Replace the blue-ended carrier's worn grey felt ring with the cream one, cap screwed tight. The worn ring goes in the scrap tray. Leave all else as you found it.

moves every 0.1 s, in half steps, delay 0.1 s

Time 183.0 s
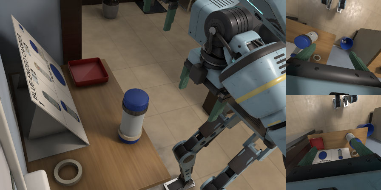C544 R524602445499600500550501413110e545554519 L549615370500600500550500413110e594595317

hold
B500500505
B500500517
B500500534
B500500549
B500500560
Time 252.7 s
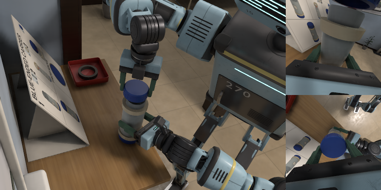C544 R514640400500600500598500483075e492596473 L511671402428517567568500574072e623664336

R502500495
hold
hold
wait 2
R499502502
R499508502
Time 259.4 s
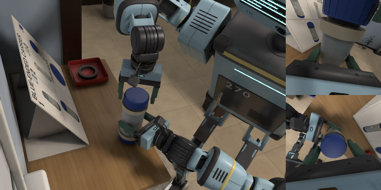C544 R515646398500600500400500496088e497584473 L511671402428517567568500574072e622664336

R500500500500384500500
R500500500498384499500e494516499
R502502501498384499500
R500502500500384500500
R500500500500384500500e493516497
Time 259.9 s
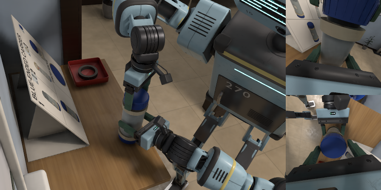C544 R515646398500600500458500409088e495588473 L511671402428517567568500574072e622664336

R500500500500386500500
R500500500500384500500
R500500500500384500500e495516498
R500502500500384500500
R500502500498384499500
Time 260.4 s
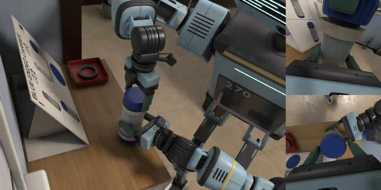C544 R515646398500600500562500421088e493592472 L511671402428517567568500574072e623664336

R500500500498392499500
R500500500500432500500
hold
hold
R500500500500500500500
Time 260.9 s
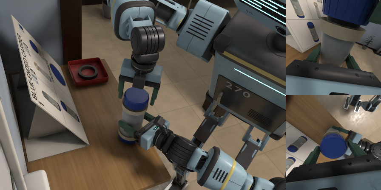C544 R515647398500600500599500483088e493593472 L511671402428517567568500574072e623664336

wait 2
R500500500500500500460
R500500500500500500460
R500500500500500500460
R500500500500500500490
R500500500500508500490
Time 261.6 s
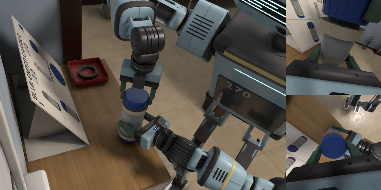C544 R515647398500600500599500484075e493593472 L511671402428517567568500574072e622664336

R500500500500546500490e499502502
R500500500500588500500
R500500500500606500500
R502500501502610501500e503490499
R502500501502610501500
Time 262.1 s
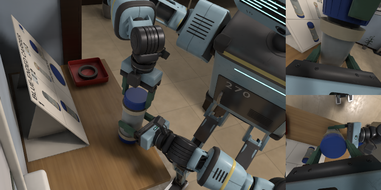C544 R515647398500600500576500435075e493592473 L511671402428517567568500573072e622664336

R500500500501608498500
R500500500501610498500
R500500500502610501500e503492499
R502500501502608501500
R500500500501610498500
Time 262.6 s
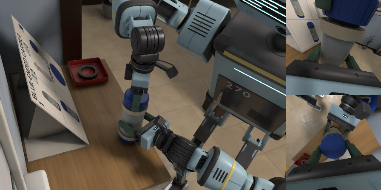C544 R515647398499600500483500401075e494589473 L511670402428517567568500573072e623664336

R500500500501608498500
R502500501503610499500e505486498
R502500501503610499500
R502500501501610498500
R502500501501610498500e504490500
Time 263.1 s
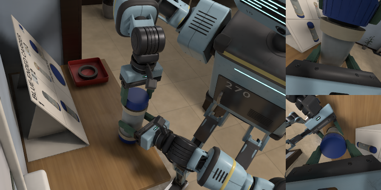C544 R515647398499600500406499465075e496585473 L511670402428517567568500573072e623664336

R502500501501610498500
R500500500501610498500
R500500500501610498500
R501500498501608498500e507484499
R501500498501608498500
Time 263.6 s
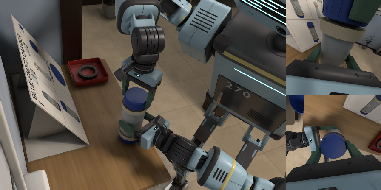C544 R515647398499600500422499563075e498580473 L511671402428517567568500573072e622664336

R500500500501610498500
R502500501499610497500e511482500
R502500501498608499500
R501500498500608500500e512480497
R501500498501610498500
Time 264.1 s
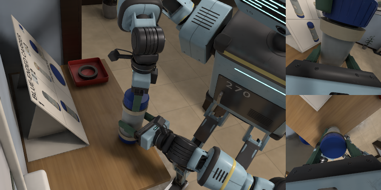C544 R515647398499600500523500597075e502574472 L511670402428517567568500573072e623664336

R500500500500610500500
R500500500500610500500
R500500500500602500500
R500498500500564500500
R500498500500522500500
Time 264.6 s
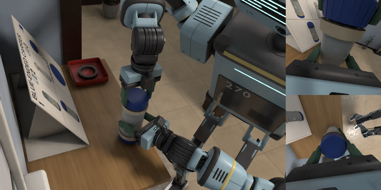C544 R515647398500600500592500540075e507567471 L511671402428517567568500573072e623664336

hold
hold
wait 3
R503498499
hold
hold
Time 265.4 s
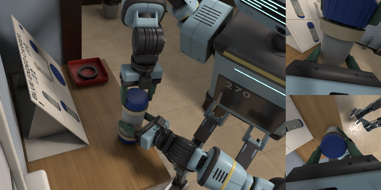C544 R515647398499600500595501531075e507566470 L511670402427517567568500574072e623664336

hold
R500498500500490500513
R500498500500474500500
R500498500501438498500
R500500500501402498500
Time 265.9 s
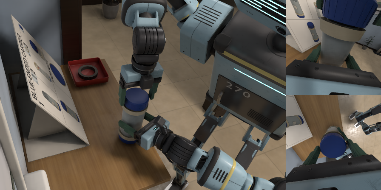C544 R515647398500600500585500553088e506568471 L511671402428517567568500574072e622664336

R500500500498388499500e476536509
R500500500498384499500
R499502502500384500500
R500500500500384500500e481528503
R500500500498382499500
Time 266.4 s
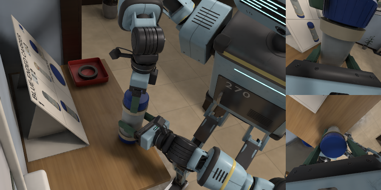C544 R515647398500600500504500600088e502574472 L511671402428517567568500574072e622664336

R500500500498384499500
R500502500500384500500
R500500500500386500500e488522503
R500500500498384499500
R500500500498384499500
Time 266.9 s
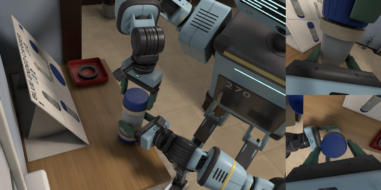C544 R515647398500600500408500539088e497582473 L511671402428517567568500574072e622664336

R500500500498384499500e491520500
R500500500500384500500
R500500500500384500500
R500500500498386499500e493518501
R500500500498384499500
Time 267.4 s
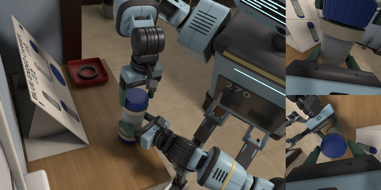C544 R515647398500600500423500436088e495586473 L511671402428517567568500574072e622664336

R500500500498384499500
R500500500500386500500e493514501
R500500500500384500500
R500500500500384500500
R500500500500384500500e494516499
